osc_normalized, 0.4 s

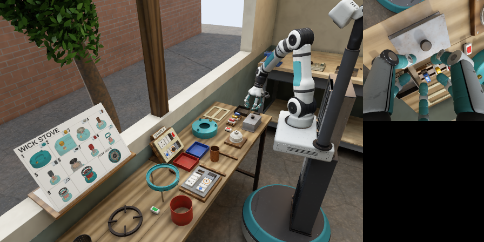R 356 -251 136, 15 19 -97, 99 1 15, 53, tips 0 -34 147, 33 -11 147, 20 28 147, -20 28 147, -33 -11 147. Base. Camera 156 1370 1056, 36 -76 -54, -92 -39 -5

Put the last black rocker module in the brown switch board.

[-0.128, -0.522, -0.206, 0.031, -0.024, -0.007, 0.33, 0.000, 0.000, 0.000, 0.000, 0.000, 0.000, 0.000, 0.000, 0.000, 0.000, 0.000, 0.000, 0.000, 0.000, 0.000, 0.000, 0.000, 0.000]
